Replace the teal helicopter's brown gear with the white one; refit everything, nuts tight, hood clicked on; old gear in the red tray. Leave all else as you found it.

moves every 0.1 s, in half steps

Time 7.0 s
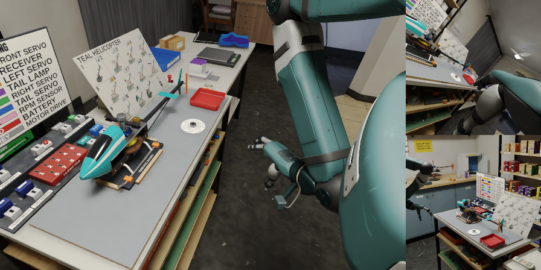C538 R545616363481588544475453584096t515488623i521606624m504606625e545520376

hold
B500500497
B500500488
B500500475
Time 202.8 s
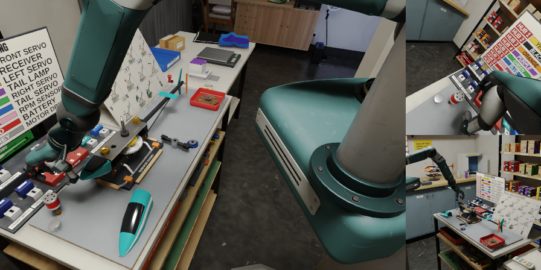C538 R414621348501600500401501515031t515515611i515578612m506544573e495498339

R469558479501496503500
R488544492
R499524497
hold
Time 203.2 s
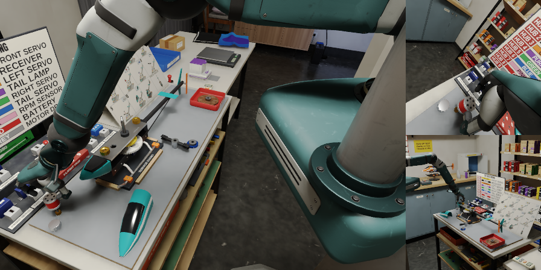C538 R410630345500600500401500513033t515514610i515580610m506543574e493509338

hold
hold
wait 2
R498500499500500500500
hold
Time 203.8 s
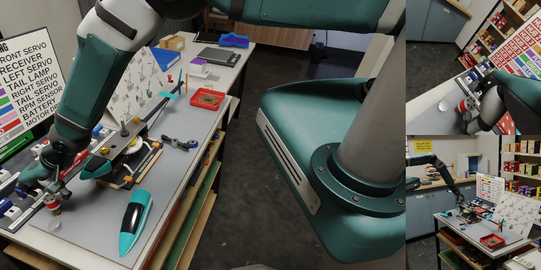C538 R410630345499600500401499513033t515513610i515580610m506543574e493509338

hold
hold
R505512503t501504497i501495497
R507522504
R507524504t501504497
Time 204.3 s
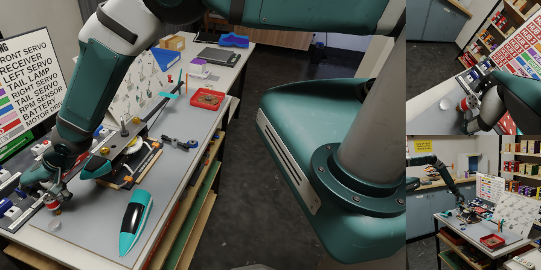C538 R410632345500600500401500513028t516516607i516576608m506543574e493511338

R502516501t501503499i501495500
R502510501t501505500
Ri501495500
Ri500495500
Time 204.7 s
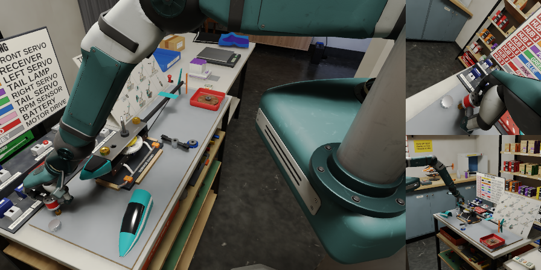C538 R410635346500600500401500513021t517521607i517571608m506543574e493513338

Rt500502500i500495500
Ri500495500
Rt501504500i501495500
Rt500501499i500498499
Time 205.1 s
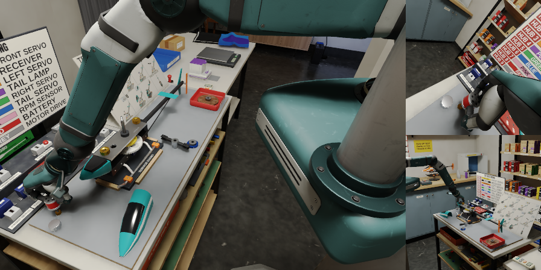C538 R410635346500600500401500513017t517523607i517566608m506543574e493513338

Rt500504498i501496498m500500498
Rt500507497i501493496m500500497
Rt500507497i501492496m500500497
Rt501508497i502490496m500500497
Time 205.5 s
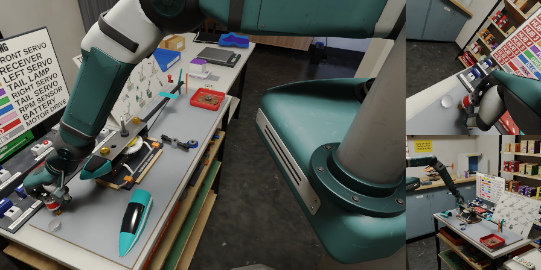C538 R410635346500600500401500513015t517525606i517566608m506543572e493513338

R500498500m500500497
R500492500m500500497
R500466500t500508497m500500497
R500436500
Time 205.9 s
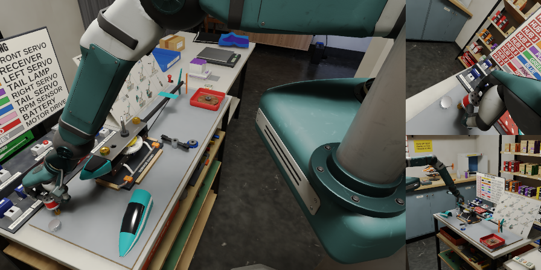C538 R410632346499600500401499513014t518525607i518566608m506544568e493510338

R501412498m500500497
R503402502
R516404518499504497500m500500497
R532416539499508497500
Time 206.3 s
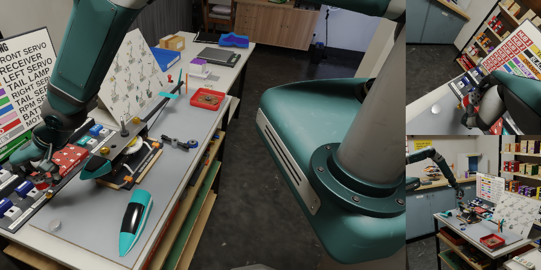C538 R411614347499600500401499514014t517526607i518566608m506544565e497493339

R552434562500512500500
R566446581500516500500m500501499
R573460591500518500500
R577470593499520497500
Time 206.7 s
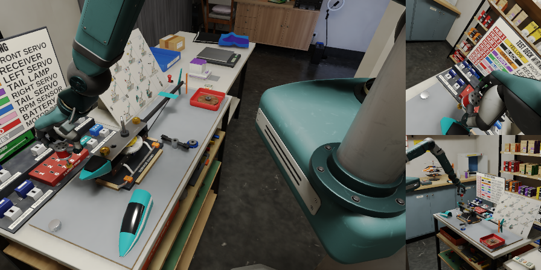C538 R423602362499600500403499524015t517526607i518566608m506544563e504479345

R577480593499520497500
R573486588500520500500
R562498576500516500500
R549508563501514498500
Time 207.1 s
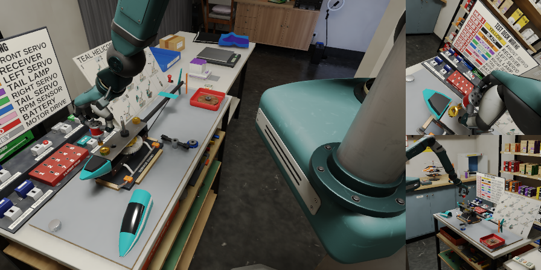C538 R438599379499600500407499538015t517526607i518566608m506545563e510473354

R529524539
R513534516
R504526505
hold
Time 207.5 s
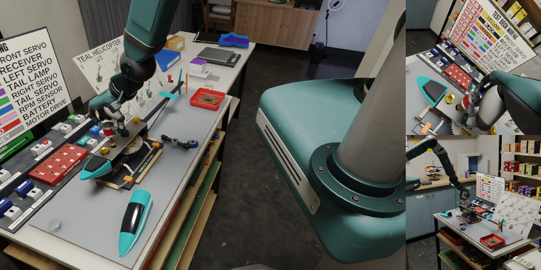C538 R442605383500600500409500540015t517526607i518566608m506545563e510476357

hold
hold
R502504501500502500500
R502510501
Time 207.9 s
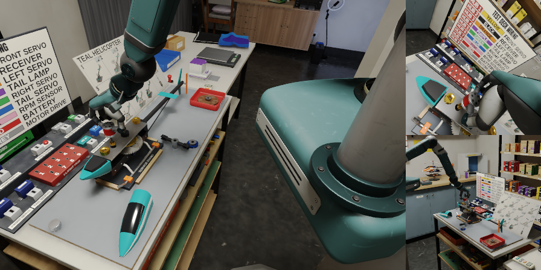C538 R442605384500600500409500541015t517526607i518566608m506545563e509476358

R502518501
R502524501500500500500
R501538498
R501548498
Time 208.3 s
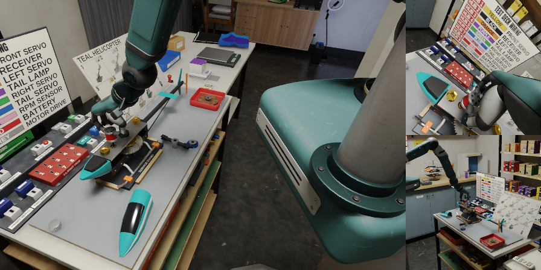C538 R442611384500600500409500541015t517526607i518566608m506545563e508480359

R500538500
R500520500
hold
hold
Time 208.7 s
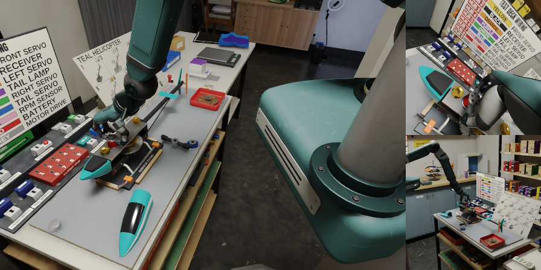C538 R442616384500600500409500541015t517526607i518566608m506545563e506485359

R500502500
hold
Rt500504499i500495498
R500500500t500500501i500499500
R500490500t500498500i500502500
R502476501t500495501i500504500
R502454501t499490501i499511499m500499503
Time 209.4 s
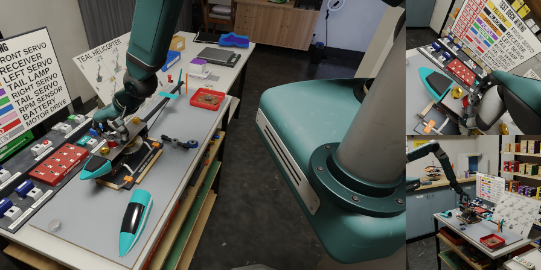C538 R442614384500600500409500541019t517523607i518569608m506545563e506483359

R502432501t498490501i498511499m500500506
R503426502500502500500t499495499i499507499m500500506
R511436505497504501500i499502500m500500506
R533460520496512502500t500501499m500499505
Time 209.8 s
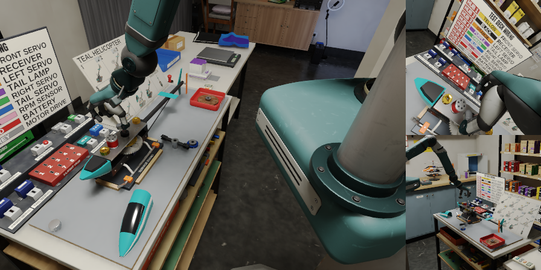C538 R443600384499600500409500542032t516515607i516579607m506544570e512472357

R563488538492524504500m500500504
R592514557491534506500
R608530569490540508500
R616542572489544509500m500500501
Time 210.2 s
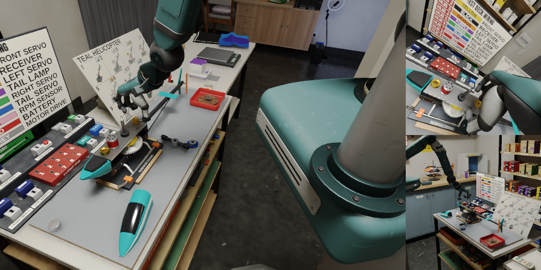C538 R459601394494600494421499561031t516515607i516579608m506544574e518469364

R616550572490546510500
R614558570490546510500
R613566569490546510500
R606574565493544510500
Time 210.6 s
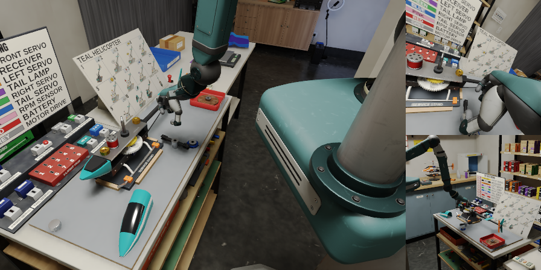C538 R481613408484598490445499584031t516515607i516579608m506544574e523476378

R597584561493540510500
R582594551496534507500
R559596538498524506500
R534586521501512503500
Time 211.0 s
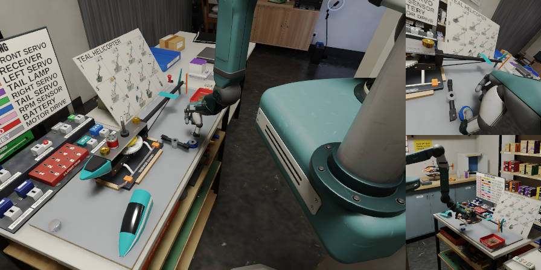C538 R497631418476597491467500594031t516515607i516579608m506544574e527493391

R518570510
R507548504500502500500
R502522504
hold
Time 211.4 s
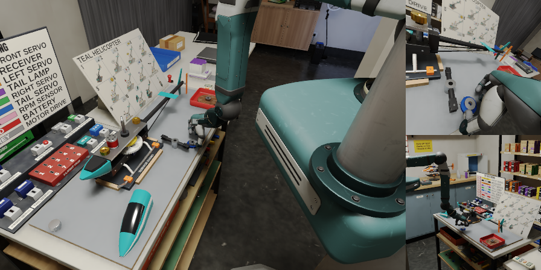C538 R499641419475597492469500595031t516515607i516579608m506544574e527504394

hold
hold
R500512500t501505499i501495500
R502524501
